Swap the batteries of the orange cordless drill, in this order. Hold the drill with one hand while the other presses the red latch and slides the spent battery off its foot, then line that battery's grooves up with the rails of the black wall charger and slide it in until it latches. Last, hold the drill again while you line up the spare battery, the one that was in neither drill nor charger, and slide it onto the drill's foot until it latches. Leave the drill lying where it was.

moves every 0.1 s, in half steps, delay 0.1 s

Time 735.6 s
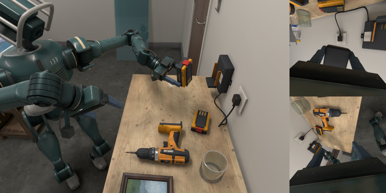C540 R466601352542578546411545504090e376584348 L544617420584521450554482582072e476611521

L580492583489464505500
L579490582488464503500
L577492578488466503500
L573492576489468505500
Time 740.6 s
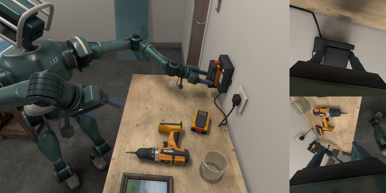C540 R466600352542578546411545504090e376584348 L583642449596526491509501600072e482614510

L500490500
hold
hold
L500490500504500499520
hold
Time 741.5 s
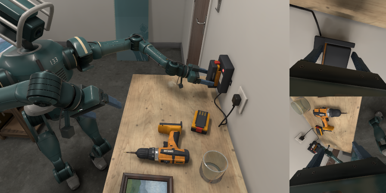C540 R466600352542578546411545504090e376584348 L583640448596526492509499600092e482614510

L491498501
L472494502
L456488503498498501500
L451486502496496505500
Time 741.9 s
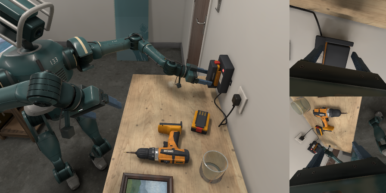C540 R466600352542578546411545504090e376584348 L578639449596526492508500600092e481613514

L453488498493496507518
L461492495488494511500
L470498491484490516500
L482502488482486520500
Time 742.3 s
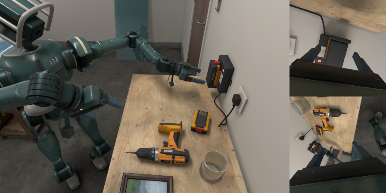C540 R466600352542578546411546504090e376584348 L569637448594534494503508600110e479612516

L492506484479486522500
L496508483475486524500
L496506483475484524500
L495506482475484524500
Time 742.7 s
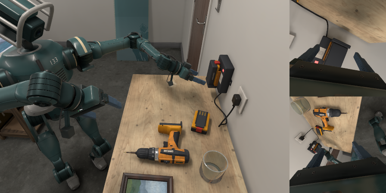C540 R466600352542578546411545504090e376584348 L568639445587549497490524596110e482613512

L495506482475484524500
L495506482475484524500e513494479
L495506482475486524500e511494481
L493506483475486524500e509496482
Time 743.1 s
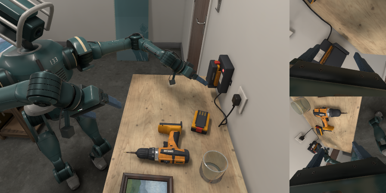C540 R466600352542578546411546504090e376584348 L567640441577563496473538588110e484612507

L494508480475484524500e509498482
L494506480475484524500e510496479
L494506480475484524500
L494504480475484524500
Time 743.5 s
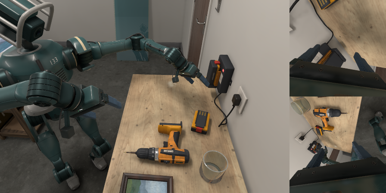C540 R466600352542578546411546504090e376584348 L565641437567574492458546578110e486611504

L494504480475484524500
L494506480475486524500
L494504480475486524500
L493504478475484524500
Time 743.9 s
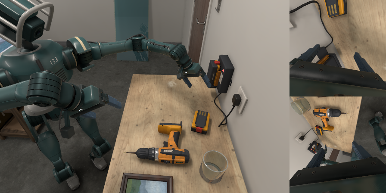C540 R466600352542578546411546504090e376584348 L564642433554583484441550563110e487611499

L493504478475484524500
L493504478475486524500
L495502479474484522500
L494502477474484522500
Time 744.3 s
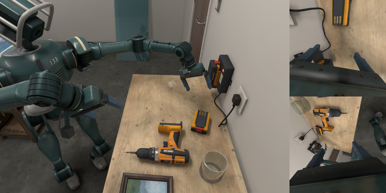C540 R466600352542578546411546504090e376584348 L562643428539588472424548544110e489612495

L494502477475486524500
L493502478475486524500
L493502478475484524500
L495500479475484524500e503498491
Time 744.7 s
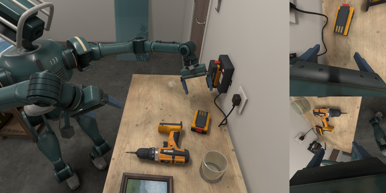C540 R466600352542578546411546504090e376584348 L561643423527588460412539527110e489613492

L494500477475484524500
L494498477475484524500
L494500477477486523500
L497502478476486521500
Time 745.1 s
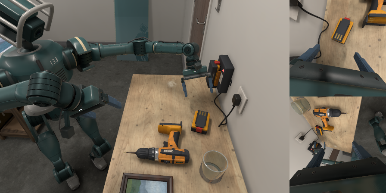C540 R466600352542578546411546504090e376584348 L560643418516583447404525510110e490613489

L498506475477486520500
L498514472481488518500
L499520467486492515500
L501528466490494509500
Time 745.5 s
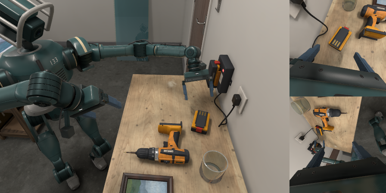C540 R466600352542578546411546504090e376584348 L559645412510576436401512499110e490616486

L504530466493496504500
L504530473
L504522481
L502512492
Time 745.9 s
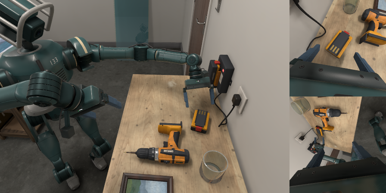C540 R466600352542578546411545504090e376584348 L560651406510575434401510497110e491618482

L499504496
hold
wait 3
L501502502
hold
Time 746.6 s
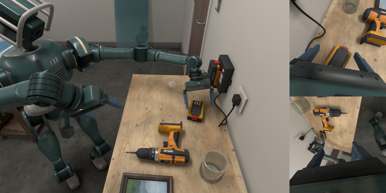C540 R466600352542578546411546504090e376584348 L560652405510575434401510497110e491619481

hold
hold
L498502508507504500500
L497502517516510499500
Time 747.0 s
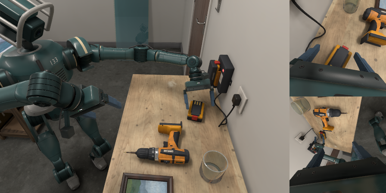C540 R466600352542578546411546504090e376584348 L560652406509575435401510497110e491619481

L494502523523516499500
L493502529528520498500
L494502533531520499500
L493502536532520498500
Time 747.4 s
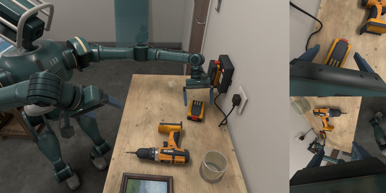C540 R466600352542578546411545504090e376584348 L559653411504585448401511511110e491616477

L492502534532520498500
L495502532531520499500
L496500527525516498500
L496500519519514499500
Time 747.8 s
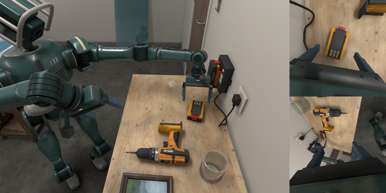C540 R466600352542578546411545504090e376584348 L558653418499595468404509528110e492611470

L498510511512508499500
L499522498
L498534494
L499538491
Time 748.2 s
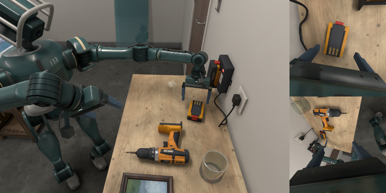C540 R466600352542578546411545504090e376584348 L558657420499597475406507533110e491612467

L500540490
L499538488
L499530491
L499522496
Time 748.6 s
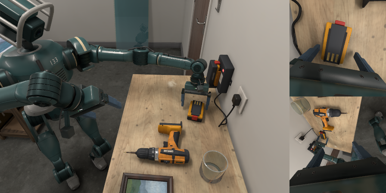C540 R466600352542578546411545504090e376584348 L557665418498597475406507533110e491615466

L501512497
hold
hold
L500500500500500500460
L500500500500500500460
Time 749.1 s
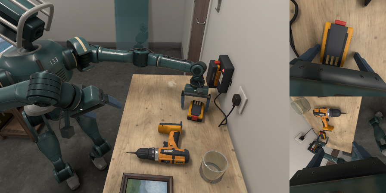C540 R466600352542578546411546504090e376584348 L557667417499597475406507533110e491616465

L500500500500500500460
L500500500500500500460
L500500500500500500460
L500500500500500500460
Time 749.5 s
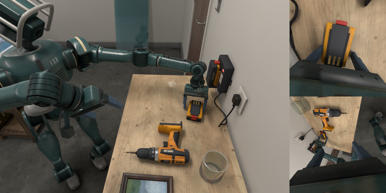C540 R466600352542578546411546504090e376584348 L558667417499597475406507533077e491616465

L500500500500500500460
L500500500500500500490
L500500500500500500490
L500500500500500500490
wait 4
L500486500
L500470500
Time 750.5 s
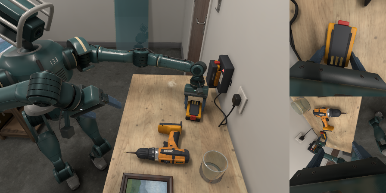C540 R466601352542578546411545504090e376584348 L557666417499597475406507533074e491616465

R499502498498496497500 L493458497498502501500
R497504499497492492500 L488454496498502504500
R497506499495488489500e492506488 L481458496496504505500e502480513
R498508497490484485500 L474462494494506509500e503482519
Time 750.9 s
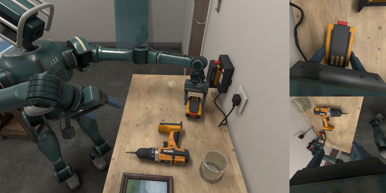C540 R466602352543577547413550498090e375585347 L555658417496597474406505535073e491612467

R497510495488480482500 L469470494492506510500
R495512496488476479500 L464476490493506512500
R495516496487474477500 L462482490493508512500
R496514498487474477500 L460482491492510513500
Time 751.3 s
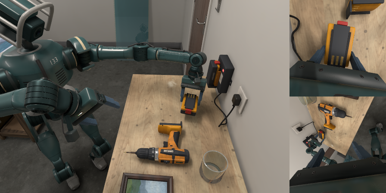C540 R465604351547575547424561478090e371588342 L548653415487595470408500539073e492611471

R496512498487474477500 L458482492492508513500
R495514496487474477500 L459480489493508512500
R495514496486474476500 L457482486493508512500
R495514496486474476500 L456484481492508513500
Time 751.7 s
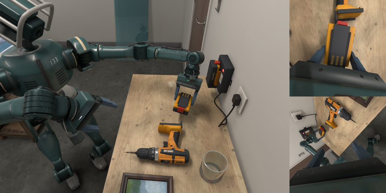C540 R464607350550572549441569458090e367592338 L539649413477592467411494545073e492612475

R495512496487474477500 L452486479492508513500
R495514496487474477500 L452486475492508513500
R496514498487474477500 L448488470492508513500
R495514496487474477500 L447490468493510512500
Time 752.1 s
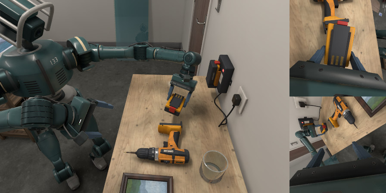C540 R464610349552568552463573442090e365597335 L528647407467587464415489551073e492614477

R495514496486474476500 L447490468493510512500
R493514497486474476500 L445490469492508513500e501504502
R494514499485474478500 L444490468492508513500e502504499
R494514499485474478500 L445490465492508513500e499506498
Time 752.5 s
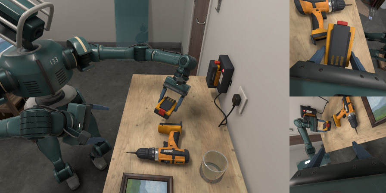C540 R462613349553565555489570429090e364601334 L517645401457582463420484557073e491616477

R495514496487474477500 L443492462492508513500
R495514496487474477500 L440494458495508513500
R493514497487474477500 L437496453493508512500
R493514497487474477500 L435496450492508513500
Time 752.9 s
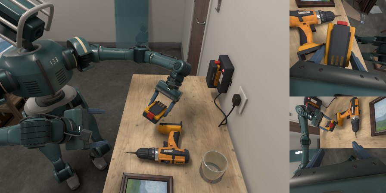C540 R462616348552562559511563423090e363605333 L505644393448577462424480562073e491617475

R493514497486474476500 L432496449492508513500
R494514499486474476500 L433498447492510513500
R494514499487474477500 L433498447492508513500
R496514498487474477500 L434498448493508512500e495510472
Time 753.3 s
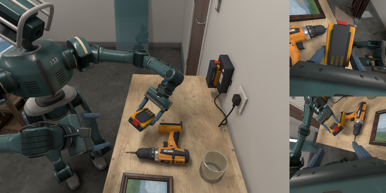C540 R460619347551558563540549423090e363610333 L489644381438569462431476569073e491622469

R499518503487478480500 L440498454493508512500e496508469
R503520508489480483500 L449498460494506509500e495510472
R508524516491484487500 L459500468496504508500e496510476
R512524521493488490500 L469498475496504505500
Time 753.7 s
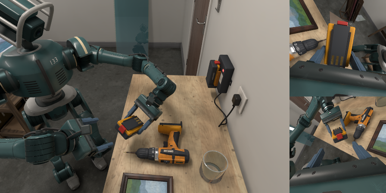C540 R461624349548557566557537426090e365613334 L477644372432563463436475573073e490624463

R515522522496494493500 L483498485498502504500
R515518522 L495496496
R510514515 L500498500498500501500
R504506507
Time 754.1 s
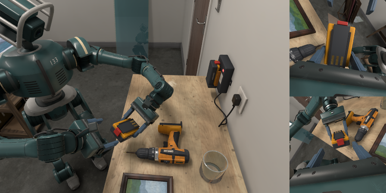C540 R464628353548557566560534427090e367615335 L475644370431562463437474574073e490624461

R501502502
hold
hold
hold
R499508496504498495500
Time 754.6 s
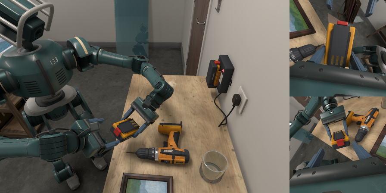C540 R464628353548557566560534427090e367615335 L475644370431562463438474574073e490624461

R502518492507496493500
R503522491509496492500
R504520495508496490500
R506518506
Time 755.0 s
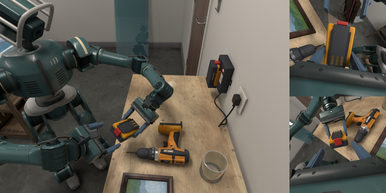C540 R464632352549551570563534431090e367619335 L475644370431562463438474574073e490624461

R513516515
R518516527
R520520530
R521522531
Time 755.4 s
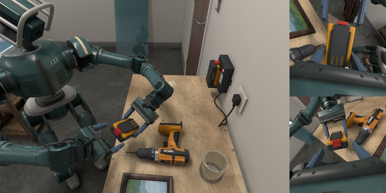C540 R468636357550550571564534431090e369622337 L475644370431562463438474574073e490624461

R522522533
R521522531
R519520528
R516514520
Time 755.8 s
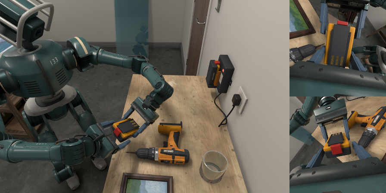C540 R472641363550550571564534431090e372625340 L475644370431562463438474574073e490624461

R512510514
R506506508
hold
hold
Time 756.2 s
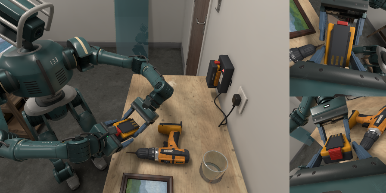C540 R474642365550550571564534431090e374625341 L475644370431562463438474574073e490624461

R500498500502500499460
R500498500502500499460
R500500500500500500460
R498500501500500500460
